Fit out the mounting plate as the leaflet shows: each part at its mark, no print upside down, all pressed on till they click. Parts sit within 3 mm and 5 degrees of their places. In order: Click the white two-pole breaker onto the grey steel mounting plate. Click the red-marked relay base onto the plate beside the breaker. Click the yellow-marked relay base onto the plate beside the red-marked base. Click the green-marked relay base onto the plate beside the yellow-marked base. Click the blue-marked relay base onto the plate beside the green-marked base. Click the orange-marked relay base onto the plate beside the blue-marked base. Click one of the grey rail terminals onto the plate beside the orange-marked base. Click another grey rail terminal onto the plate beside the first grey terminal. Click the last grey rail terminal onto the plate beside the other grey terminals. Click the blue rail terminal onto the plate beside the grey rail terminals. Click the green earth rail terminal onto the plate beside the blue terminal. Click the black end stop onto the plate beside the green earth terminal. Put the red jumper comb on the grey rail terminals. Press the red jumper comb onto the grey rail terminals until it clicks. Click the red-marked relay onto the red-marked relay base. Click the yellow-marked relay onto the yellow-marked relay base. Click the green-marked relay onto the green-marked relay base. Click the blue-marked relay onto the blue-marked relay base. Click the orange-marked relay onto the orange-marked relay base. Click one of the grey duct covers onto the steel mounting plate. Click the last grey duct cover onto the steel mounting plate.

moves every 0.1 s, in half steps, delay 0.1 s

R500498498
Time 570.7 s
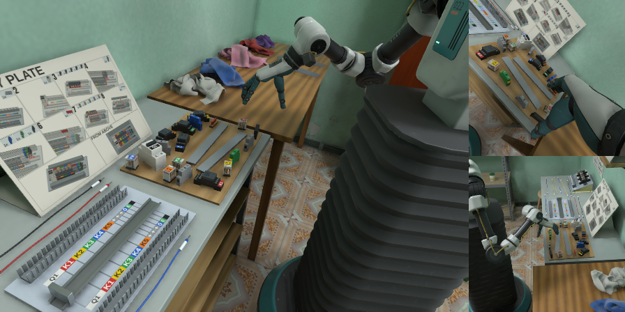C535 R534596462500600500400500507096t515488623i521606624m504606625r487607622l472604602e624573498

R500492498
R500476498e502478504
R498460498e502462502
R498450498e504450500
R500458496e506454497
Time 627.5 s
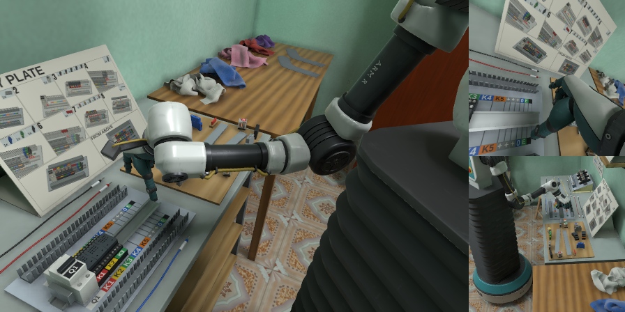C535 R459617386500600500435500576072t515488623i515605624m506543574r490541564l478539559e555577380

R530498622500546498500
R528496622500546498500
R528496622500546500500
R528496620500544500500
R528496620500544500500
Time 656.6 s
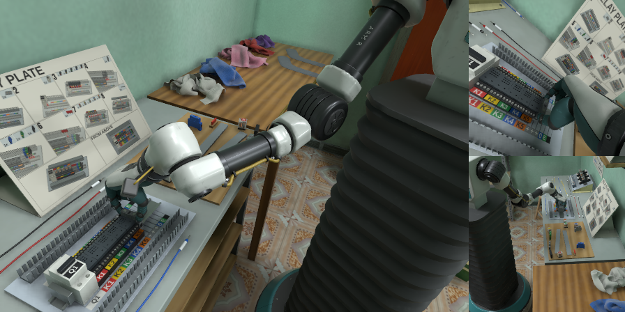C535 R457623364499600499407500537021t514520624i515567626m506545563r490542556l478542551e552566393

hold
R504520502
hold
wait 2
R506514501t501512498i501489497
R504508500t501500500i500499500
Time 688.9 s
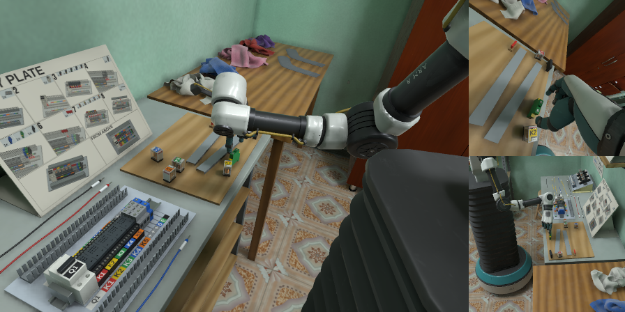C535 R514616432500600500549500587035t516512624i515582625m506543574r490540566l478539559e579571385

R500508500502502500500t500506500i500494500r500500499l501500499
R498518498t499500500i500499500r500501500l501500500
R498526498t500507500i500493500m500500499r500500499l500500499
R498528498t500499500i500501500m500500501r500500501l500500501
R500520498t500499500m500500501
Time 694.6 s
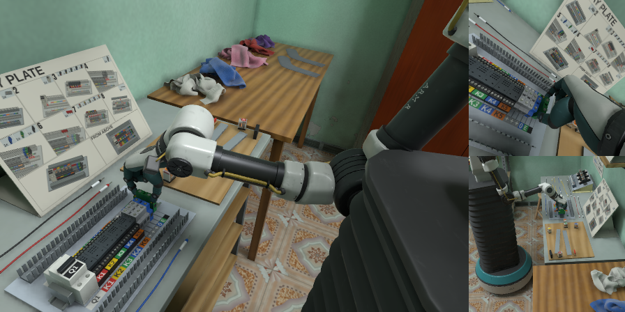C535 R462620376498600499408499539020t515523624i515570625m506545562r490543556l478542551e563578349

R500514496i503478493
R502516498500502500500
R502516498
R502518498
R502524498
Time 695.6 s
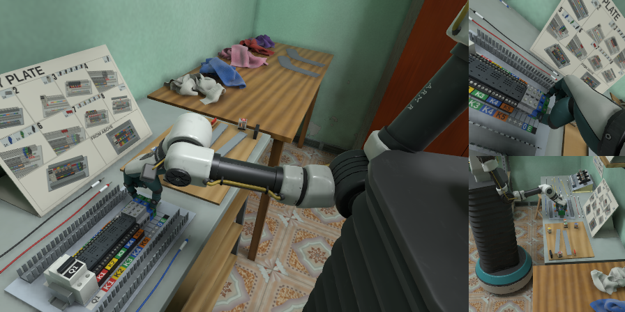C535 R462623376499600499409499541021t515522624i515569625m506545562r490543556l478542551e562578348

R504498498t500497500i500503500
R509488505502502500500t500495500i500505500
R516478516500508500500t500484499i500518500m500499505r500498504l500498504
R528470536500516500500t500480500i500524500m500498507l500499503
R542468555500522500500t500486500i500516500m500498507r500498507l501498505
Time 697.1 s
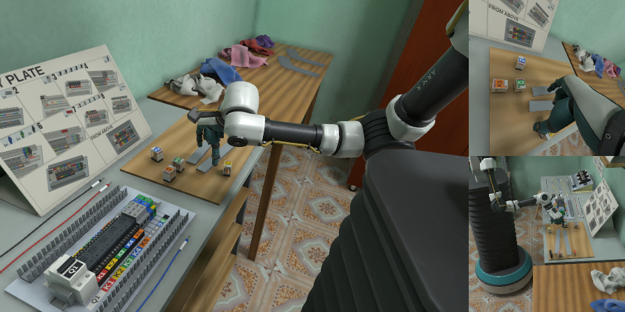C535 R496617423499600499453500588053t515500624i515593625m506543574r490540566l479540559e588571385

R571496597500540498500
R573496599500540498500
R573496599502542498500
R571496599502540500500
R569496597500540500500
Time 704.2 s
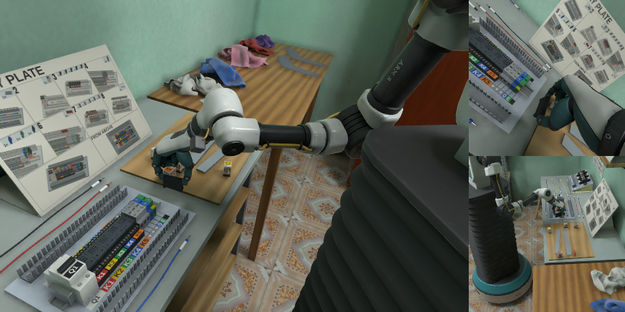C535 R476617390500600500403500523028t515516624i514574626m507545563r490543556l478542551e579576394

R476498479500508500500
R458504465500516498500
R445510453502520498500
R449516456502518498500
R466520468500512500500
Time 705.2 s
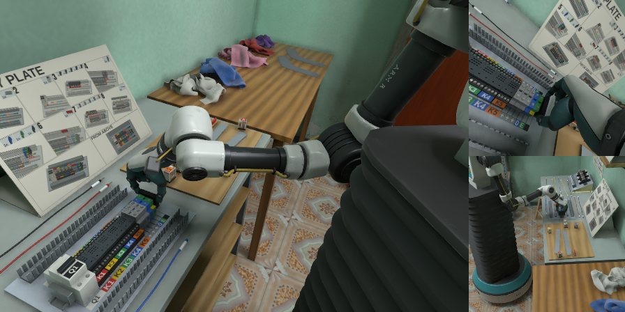C535 R463622380501600500408501538028t515516624i514574626m507545563r490543556l478542551e565579375

R500500496500502502500t502525495i504475493
R499506492500504502500t502526494i504474492
R499512494
R500512496t502527494
R502514498
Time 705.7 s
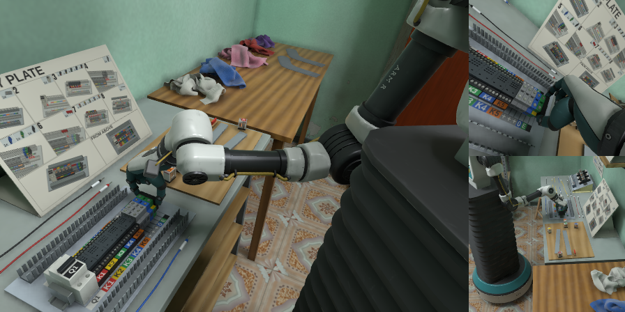C535 R463623379500600500408500540028t515516624i515573625m507545563r490543556l478542551e566579374

R502516498
R502518500
R502522500
R502524500
hold
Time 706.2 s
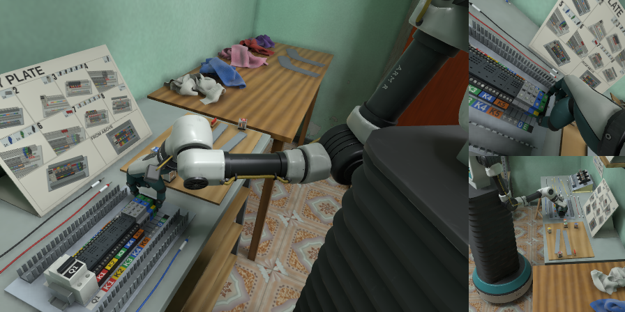C535 R463626379499600500408499540028t514516624i515572625m507545563r490543556l478542551e565579373

hold
R504514498t502521496i503481495
R504508498t501507499i501494499
R504504498t500499500i500501500
R504498498t500497500i500503500
R504488498t500495500i500505500
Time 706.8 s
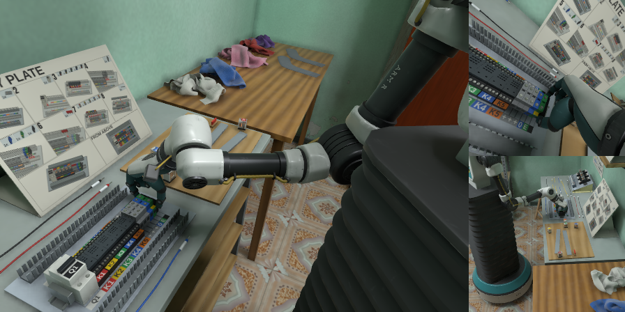C535 R463626379500600500408500540031t515514624i515573625m507545563r490543556l478542551e565579374

R502474500502502500500t500494500i500510500m500499505r500498503l500498504
R502460514502510502500t500498500m500499506r500498506l500499503
R500452532500520502500i500504500m500500506r500500505l501498505
R501466559500534500500m500500506r500500503l501500503
R500482583500548500500t500501500m500499505r500500502l500500503
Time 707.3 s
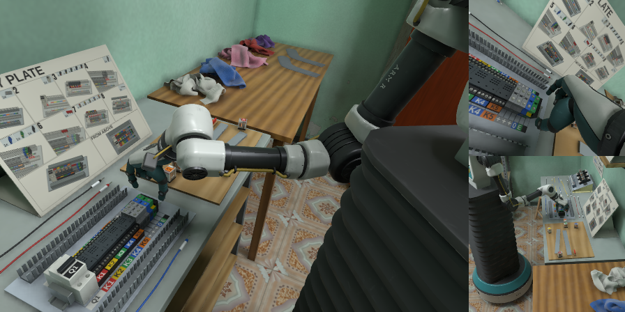C535 R463619382500600500411500546040t515509624i515583625m507544569r490541561l478540555e565579376

R502494603500562500500r500500502l500500502
R502496617502572500500r500500502
R502496623502576500500r500500502l500500501
R501496625502576500500l500500501
R502496623502574500500r500499501
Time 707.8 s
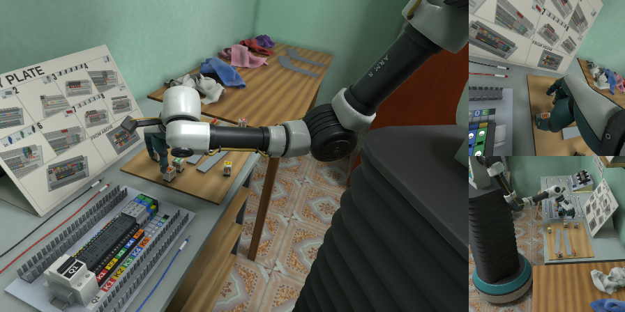C535 R463618409500600500449500586039t515510624i515583625m507543574r490541564l478540558e557574388

R502496619500572500500m500500501r500499501
R502494605500564500500
R502494585502552500500l501499501
R503496559502536498500
R504496535500522500500
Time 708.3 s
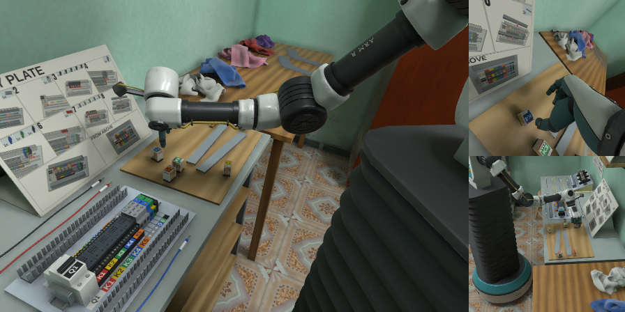C535 R463617438499600500505500600039t515510624i515583625m506543575r490540566l478539559e542564396

R502496514500510500500
hold
R502496498
hold
hold
hold
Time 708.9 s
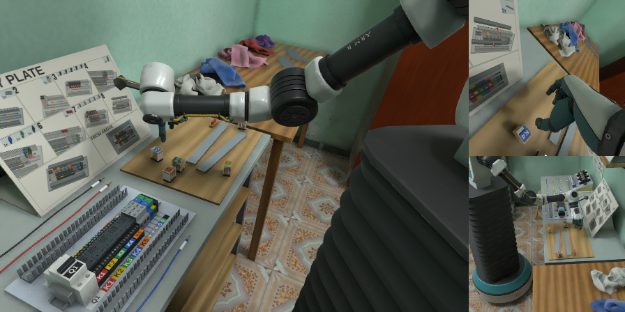C535 R463617442500600500515500599039t515510624i515583625m506543575r490540566l479539560e539562397

hold
hold
R504496500
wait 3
B499498497
B496491488
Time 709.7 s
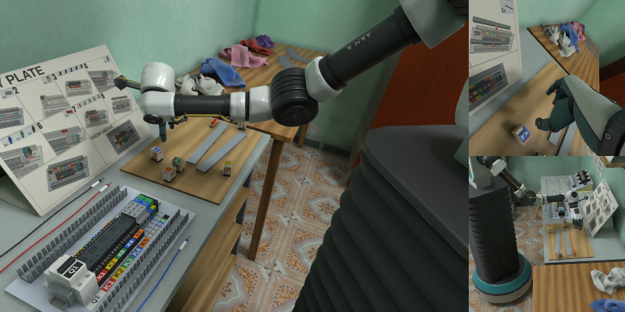C535 R464617443500600500515500599039t515510624i515583625m506543575r490540566l479539560e539562397

R502496500 B491482476
B487475467
B485471461
B485470459
B486473462
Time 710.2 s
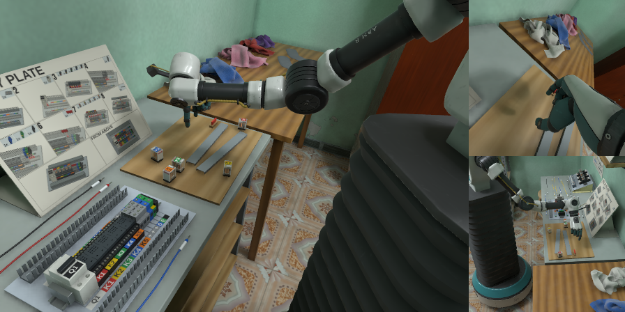C535 R481618470500600500526500597039t515510624i515583625m506543575r490540566l479539560e549562413

B488478470
B493486481
hold
hold
hold
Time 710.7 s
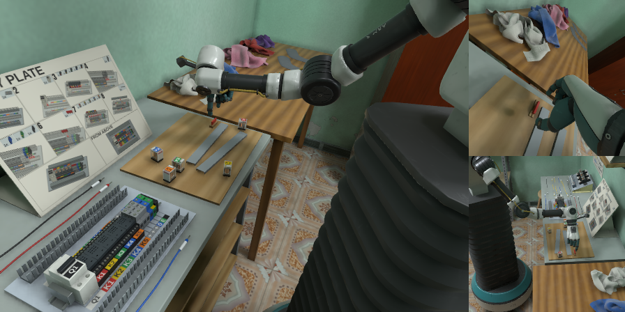C535 R496617487500600500533500594039t515510624i515583625m506543575r490540566l479539560e561562428

R500498500
hold
hold
hold
hold
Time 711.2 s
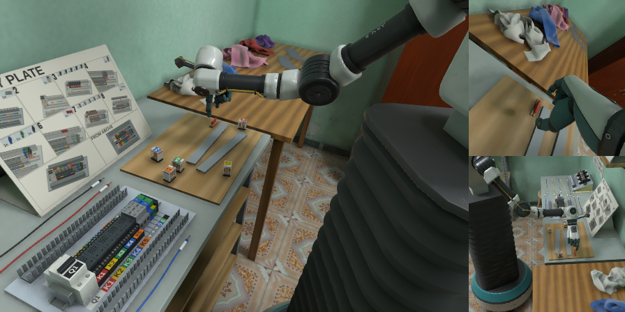C535 R495618487500600500533500594039t515510624i515583625m506543575r490540566l479539560e560562427

hold
hold
hold
R507524505t500505500i500495500
R511546509
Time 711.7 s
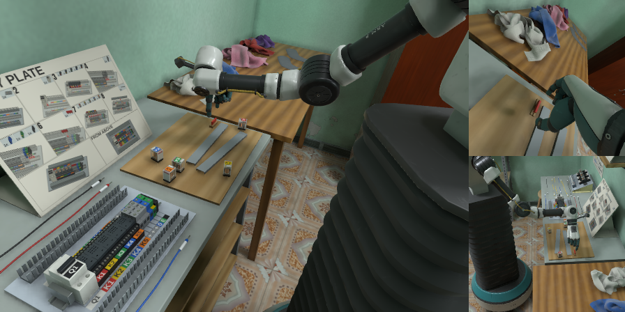C535 R495618486500600500533500594038t515510624i515583625m506543575r490540566l479539560e560562427

R511548505t500505500
R504530500i500497500m500500499
R500518498t501508500i501491500m500500498r500500498l500501498
R500512496t500502500i500497500m499500500r500500501l500501500
Rt500499500i500503500m500500501r500500501l500500501
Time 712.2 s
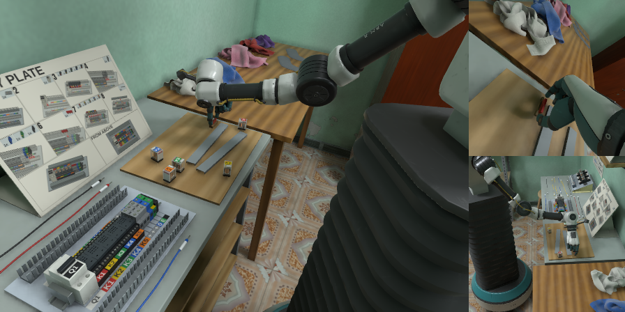C535 R496628488500600500533500594025t515519624i515573625m506543573r490540565l479539559e558561425

R502498498
hold
hold
hold
Rt500512500i500489500
hold
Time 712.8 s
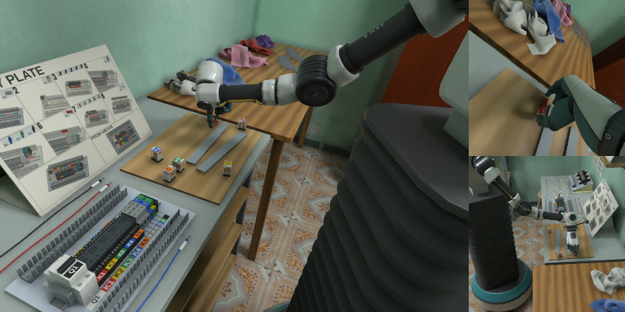C535 R496628488500600500533500594029t515517624i515577625m506543574r490540566l479539560e557561425

Rt500511500i500489500
Rt501501499i501498499
Rt501507498i501491498m500500498r500500498l500500498
Rt502514496i502485496m500500497r500500497l501500497
Rt501516496i502485496m500500497r500500497
Rt501517496i502484496m500500497r500500497l501501497
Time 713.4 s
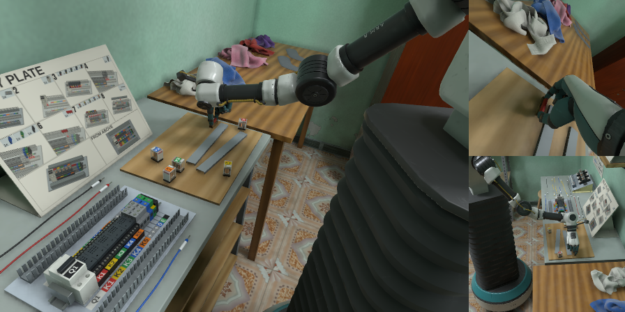C535 R496628488500600500533500594018t515524624i515570625m507543572r490540564l479539558e557561425

Rm500500497r500500497
Rm500500497r500500497l500500498
Rm500500497r500500497l500500498
hold
R502494498m500500497r500501497l500501498
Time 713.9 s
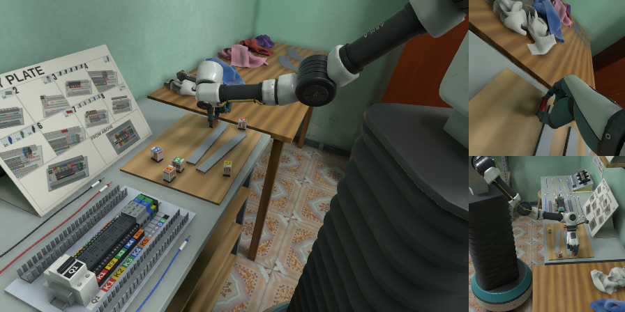C535 R496628488500600500533500594018t515524624i515570625m507543567r490540560l479540554e557561425

R502490498
R502486498m500500497l500501498
R502484498m500501498r499501499
R502484498
R502482496
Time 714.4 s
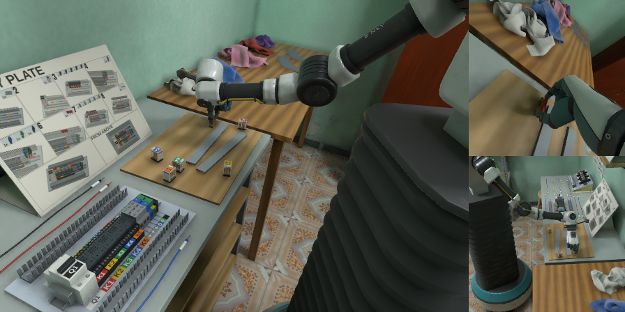C535 R496626488500600500533500594018t515524624i515570625m507544564r490541557l478541551e558562426

R499478490498494500500m500501499r500501499l500501499
R496470479498486500500
R491454461500472500500
R485444442500460500500
R477452421500446502500
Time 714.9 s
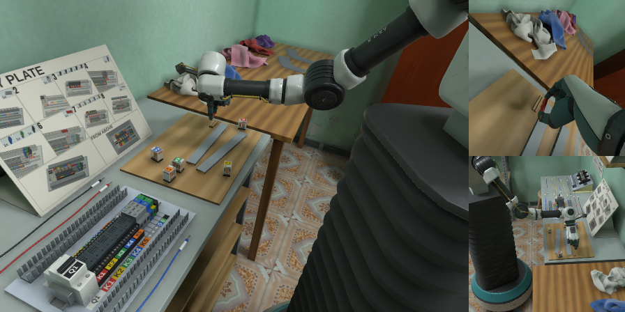C535 R494619482500600500520500598019t515524624i515570625m507545563r490542556l478542551e564564427

R473468406500434502500
R472484400500428500500
R470492400500426500500
R470498400500426500500
R470500398498426500500
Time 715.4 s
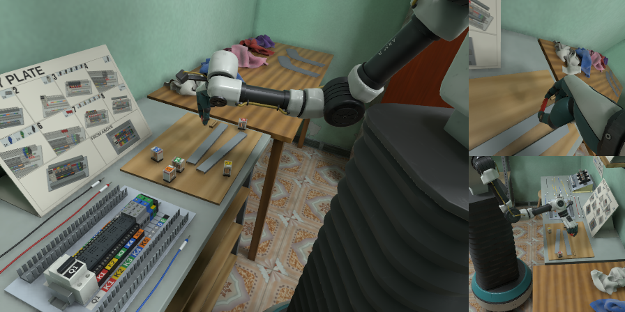C535 R487613458500600500461500592019t515524624i515570625m507545562r490542556l478542551e576572421

R470498398498426502500
R470496398500424502500
R470498398500426502500
R468498396498424500500
R468498396498424500500
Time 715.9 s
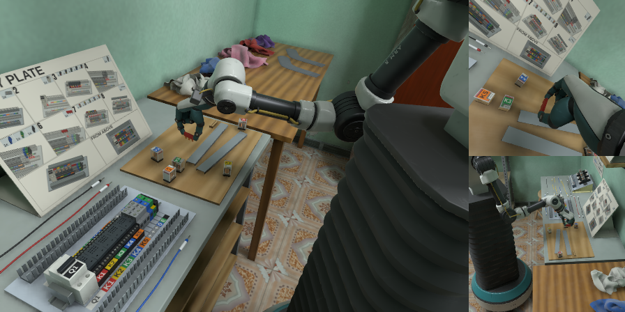C535 R479614433500600500412500548019t515524624i515570625m507545562r490542556l478542551e580576411

R468498398498426502500
R470498400498426502500
R468496399500426500500
R468498398500426500500
R470498398498426500500
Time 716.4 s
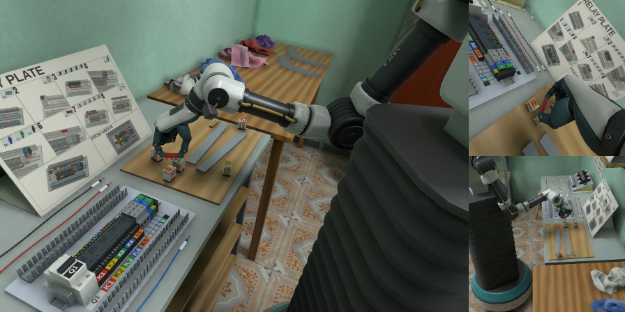C535 R471613407500600500401500484019t515524624i515570625m507545562r490542556l478542551e574576402

R470498396498424500500
R470496398498424500500
R470496398500426500500
R471496402500428500500
R474496412500438500500
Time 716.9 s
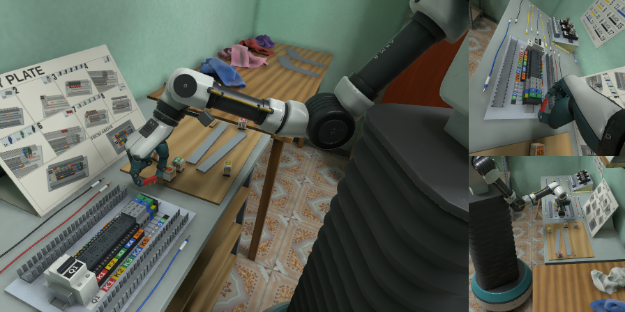C535 R463614381500600500432500427019t515524624i515570625m507545562r490542556l478542551e558571392

R480498429498448502500
R488502450498464502500
R493506471500478500500
R500502486500490500500
hold
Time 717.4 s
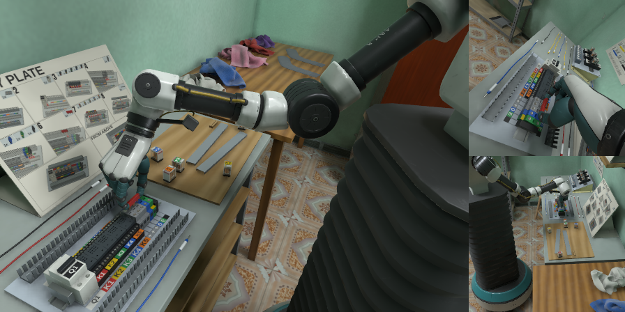C535 R459615367500600500461500408019t515524624i515570625m507545562r490542556l478542551e544561385

R502496498
hold
hold
R502502498
R502508498502502500500
R502514496
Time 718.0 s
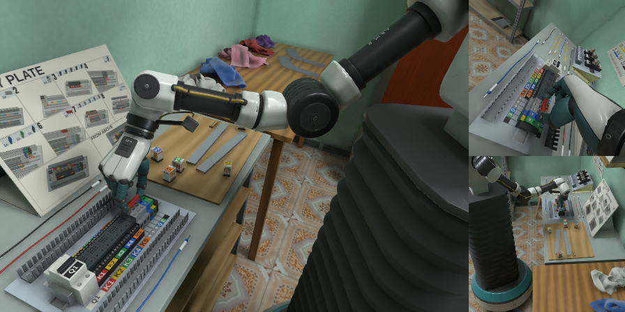C535 R459616367500600500462500408019t515524624i515570625m507545562r490542556l478542551e544561384

R502514496
hold
hold
hold
Rt501513497i502488497r500501500
R502498498t500504499i500496499r500501500
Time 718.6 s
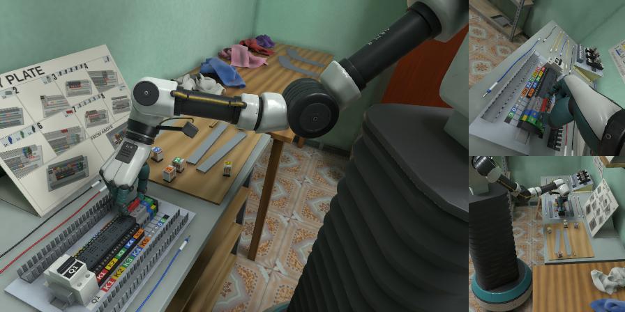C535 R459618367500600500461500408019t515524624i515570625m507545562r490542556l478542551e544561384

Rt500499500i500501500r500499500
R502498498t500497500i500503500r500499500
Rt500497500i500503500
hold
Rt500498500m500499503r500499502l500499501
